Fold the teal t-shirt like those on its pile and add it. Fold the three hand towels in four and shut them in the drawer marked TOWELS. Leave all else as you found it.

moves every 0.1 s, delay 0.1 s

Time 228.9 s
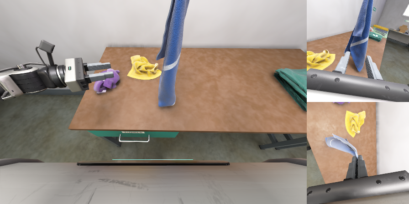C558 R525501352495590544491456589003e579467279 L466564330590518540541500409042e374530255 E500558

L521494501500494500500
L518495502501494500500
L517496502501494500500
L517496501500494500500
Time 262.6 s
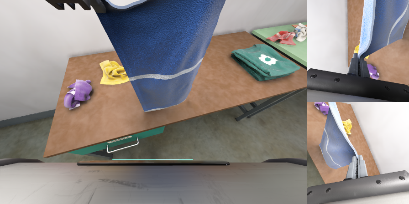C558 R539502326456564563501431572003e622496261 L476519326501572570499570428003e405475274 E500558

hold
hold
hold
hold
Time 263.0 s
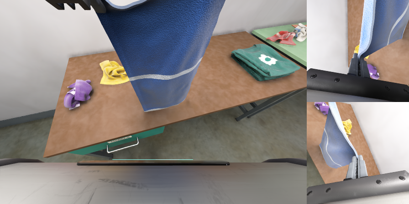C558 R539502326456564563501431572003e622496261 L476519326501572570499570428003e405475274 E500558

hold
hold
hold
hold
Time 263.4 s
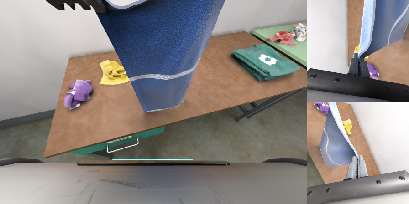C558 R539502326456564563501431572003e622496261 L476519326501572570499570428003e405475274 E500558

hold
R502504489497500500500 L500496490496500500500
R504508478493501499500 L500492479492500500500
R505509470490502498500 L502490471490500500500
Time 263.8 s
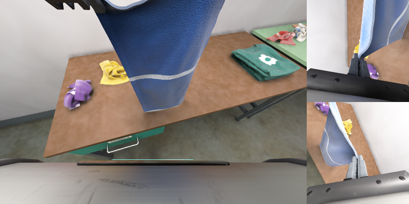C558 R539503324456565562501432573003e623496260 L476519325501573568499568427003e405475274 E500558

R504509469489502497500e500495492 L503491469489500500500e501493491
R503508474489502497500 L503492474489500500500e502494492
R502507481490502497500 L502494481490500500500e503496496
R501506494494501498500 L501497494494500500500
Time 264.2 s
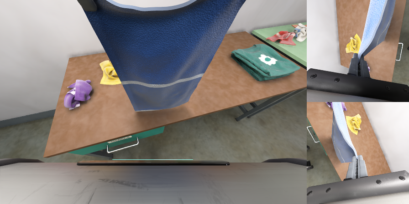C558 R541507312460575553501443582003e623495257 L477515313501583556499556417003e405472270 E500558

R500508509498501498500 L501502509
R500521535502502496500 L500516535502500500500
R500537559505504495500 L500533559505500500500
R500557572505504495500e490504530 L500554572506500500500e507520536
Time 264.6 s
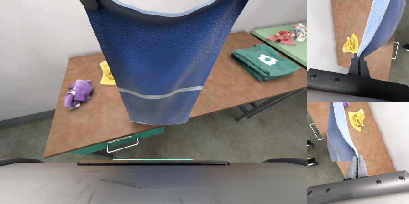C558 R541511316464579550501446584003e622494261 L477516317501585553499553415003e406473274 E500558

R501571574505504494500e487507535 L500568574506500500500e511525540
R501576570504504494500e482510541 L501574568e514530542
R500576568502504495500e477513546 L500574564e516535542
R500572564500504495500e473516546 L500570559500501500500e518536538
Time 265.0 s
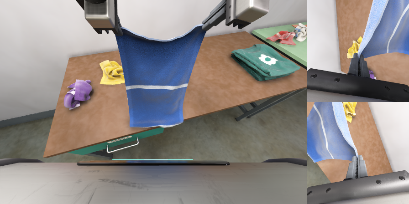C558 R541539346474578557501442581003e616497275 L478542347500581558499558419003e411483290 E500558

R501566559499503495500e470519544 L500564555499501500500e519537533
R501557553498503496500e469520539 L500555549498501500500e520536528
R501548547497503497500e468521534 L500548544496500499500e519534523
R500537538497502497500 L500537537497500499500e519529518
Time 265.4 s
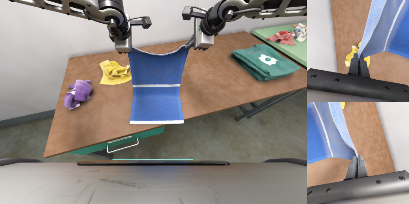C558 R542567371482581556501444583003e604504294 L478570370500583556498556417003e419499304 E500558

R500527529498501498500 L500527528498500500500
R500514516499501499500 L500514515
hold
hold
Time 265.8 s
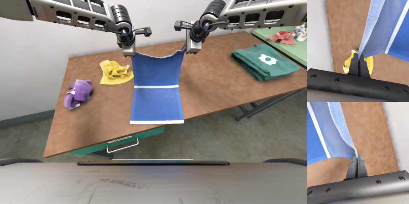C558 R542579383486584553501447585003e595511302 L478582382500585553499553415003e426508310 E500558

L501499500
hold
hold
hold
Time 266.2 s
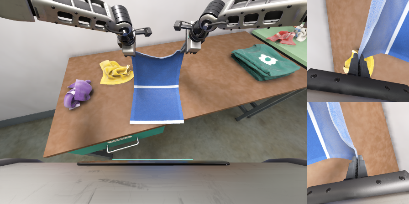C558 R542579384486583553501446584003e595511302 L478582382501584554499554416003e426508310 E500558

hold
hold
hold
hold
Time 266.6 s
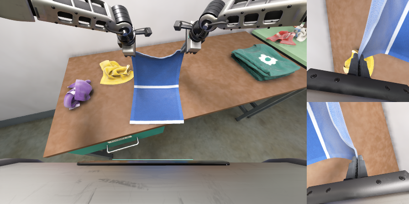C558 R542579384486583553501446584003e595511303 L478582382501584554499554416003e426508310 E500558

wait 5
R500500512499499501500 L498501511499500500500
R501501521499499502500 L496502520
R501502518499498503500 L496503517
R501502504500498504500 L497502505
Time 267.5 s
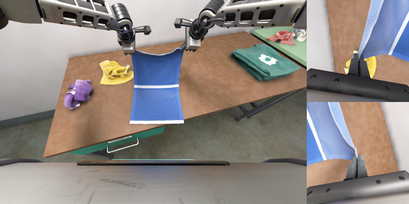C558 R542579389484584552501447585003e593513304 L477582387501585553499553415003e428510311 E500558

R501501482500498504500 L498500484500501500500
R501502465500497504500 L498501468
R501502458500497504500 L498502461
R501504458499498503500e524494481 L499503462
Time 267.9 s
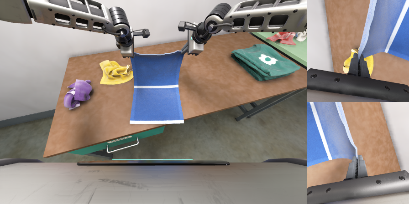C558 R542580380477582552501447585003e599514301 L476583379501585553498553415003e424509310 E500558

R500506460499499503500e521495482 L500503464e489489492
R500506462499499503500e521505483 L499505464
R500507463499498502500e521512483 L499507465
R500509464499498502500e520515483 L500508466
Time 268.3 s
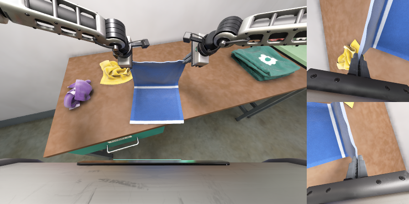C558 R542582363472581551502447585003e609513293 L476585364501585553498553415003e419505306 E500558

R499513466e518517484 L500511467
R500515467e516518485 L500513467
R500518468e514522486 L500518468
R500521469500500500500e512525487 L500520469
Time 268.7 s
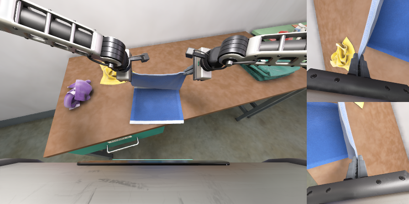C558 R542588349470581550501448585003e616520286 L476590350501585553498553415003e416505305 E500558

R500524471e510528487 L500523470e493523503
R500525472e508528486 L499524472e493529503
R499526474e506529486 L499525475e499524504
R500527476e505528486 L500526477
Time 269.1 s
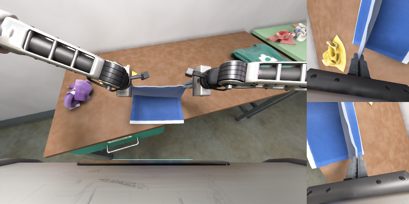C558 R542598336470581551501447585003e621532280 L475599337501585553499553415003e414513306 E500558

R500529477e503526487 L501529479
R500531479e502527486 L500530480
R500532481e500527486 L500530482
R500532482e499527485 L500530483
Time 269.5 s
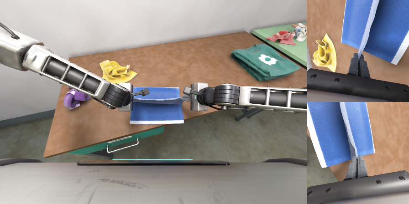C558 R542610327470581551501447585003e622544274 L475611328501585553498553415003e416523309 E500558

R500530485e498522488 L500528486
R500527487e499518489 L500525489
R500521491e499514491 L500519492
R500515494e498511494 L500514494
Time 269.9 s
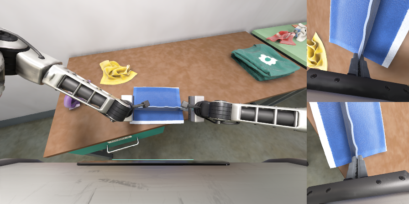C558 R542622321470581551501447585003e621553268 L475623323501585553498553415003e418533310 E500558

R500508497 L500508497
R500503499
hold
hold
hold
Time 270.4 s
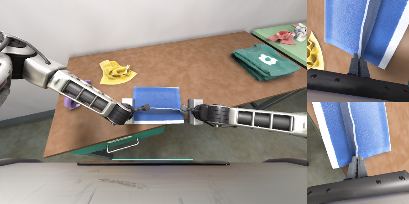C558 R542625320470581551501447585003e621556267 L475625322501585553498553415003e419536310 E500558

R499501492499500500500e500513484 L500500493499500500500
R499502485499500499500e498526468 L500501486
R499503483499501499500e494533460 L499503483499499500500
R500504486499501499500e489534457 L500504485498499500500
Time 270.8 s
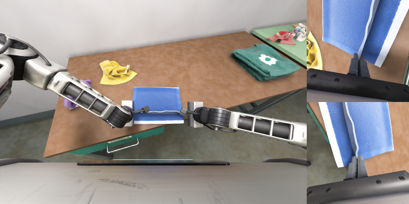C558 R541626316471582550501448585003e621561260 L475626318501585552499552415003e419537310 E500558

R499505489499501498500e483536456 L500505488498500500500
R499506492499501498500e476536455 L500505491
R494503496500500499500e458545447 L499506493499500500500
R500505495499501499500e438548434 L499506494
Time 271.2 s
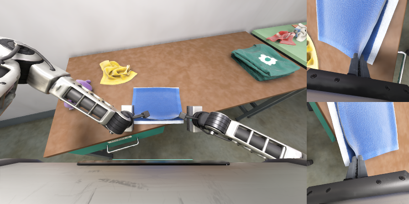C558 R540628312472583549500449586003e613576242 L475628313501586551499551414003e420540309 E500558

R507507494498502498500e447532448 L500505495499500500500
R508505495e475511476
Re495502495
L500500501
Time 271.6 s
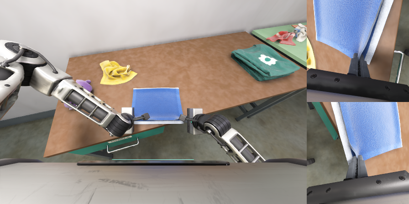C558 R542630310474584548501451587003e595589223 L475630312501587550499550413003e420542309 E500558

hold
hold
Re503499503
Re508497506
R500500500
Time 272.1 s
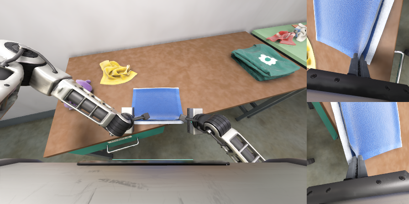C558 R541630310474584548501450587003e595589223 L475630312501587550499550413003e420541309 E500558

hold
hold
hold
R499499495494501499525 L499498495494500500525e493498497
R498497490489501499532 L499496491488500501532e486498494
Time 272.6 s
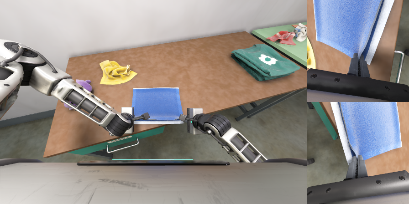C558 R541629310474584548501450587003e597588224 L475629312501587550499550413003e420541309 E500558

R498494489489501500500 L500494489487500500500
R499494490490500500507 L501494489489500500507
R500493490490500500500 L501493490491500500500
R500493491491500500500 L500494491491500500500
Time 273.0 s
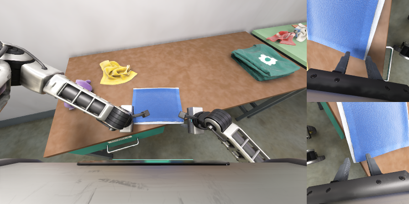C558 R541628306475590535502464593042e596590228 L475627308500594535499535406042e416539308 E500558

R500495495494500500500 L499496494494500500500
hold
hold
hold
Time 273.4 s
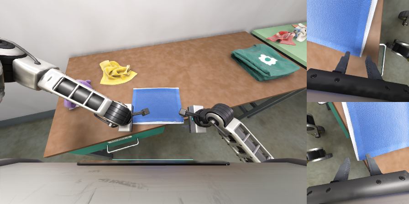C558 R541626303475593527502472596042e596590231 L475626305500596527499527404042e415537307 E500558

R500488500502496499503 L499488501501500500503
R501476501503491498504e511495512 L497477501501500500504
R501471502504487496500e513494519 L496471502500499499500
R500474502504485494500e511495522 L494473503500496499500
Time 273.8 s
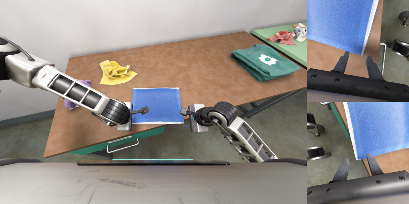C558 R541621303475593528495470595046e598589233 L474621305500596528499528404046e413534307 E500558

R498482502504485492500 L494480507499490497500
R496490502503485491500 L493489512499485495500
R492495502503486491500 L493494519499482494500
R488496503503486491500e497499527 L492495523499482494500e487495491
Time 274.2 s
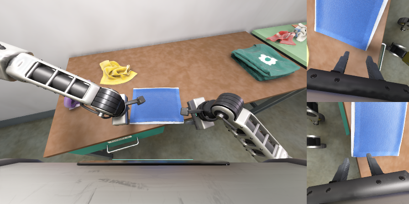C558 R540612304479594528471467590046e600588243 L472612308501596527513527404046e407528304 E500558

R484496503503486491500e497497533 L493495527499482494500e489494492
R483497504503486491500e495495535 L493496530498482494500e490497493
R480498504502486492500e491496535 L493497532498482493500e492499494
R478498504502486491500e487496536 L494497533499482493500
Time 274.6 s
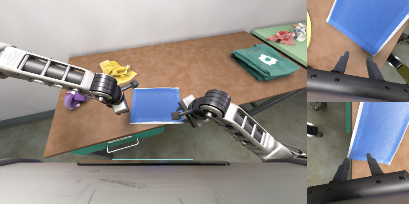C558 R534611305486595528449469580046e599587256 L469610319503597525540522411046e402526301 E500558

R476498504503486491500e484495537 L495497532499482494500
R475498504503486491503e482494536 L495498530499482494503
R475499504502486491500e480492535 L497499527499482494500
R474499504502486491500e478490534 L498500524499482494500
